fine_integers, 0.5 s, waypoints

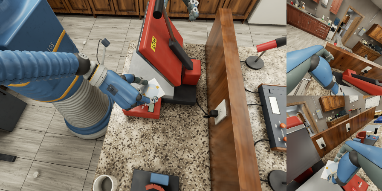R 709 -195 166, 54 46 -71, 59 -80 -7, 43, tips 27 27 198, 27 120 200, 11 72 101, -19 68 90. L 809 229 255, 13 -83 -55, -96 -24 13, 154, tips 26 17 196, 37 -167 199, 7 -168 200, -22 -169 194. Camera 776 -536 781, -13 45 -88, 99 15 -7
70901,-19467,16624,-25323,-7933,-10125,4350,2693,2667,19813,2652,12046,20008,1100,7167,10116,-1855,6827,9021,80872,22897,25514,18500,-13527,8815,15360,2639,1728,19639,3710,-16703,19851,703,-16764,19956,-2207,-16857,19365

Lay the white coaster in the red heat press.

69430,-4618,15137,-27128,-7597,-9155,2850,2713,3600,19705,2757,11033,19891,1101,7170,10106,-1851,6744,9054,80867,23044,25493,18501,-13524,8832,15360,2638,1727,19639,3711,-16702,19851,703,-16764,19956,-2208,-16857,19366
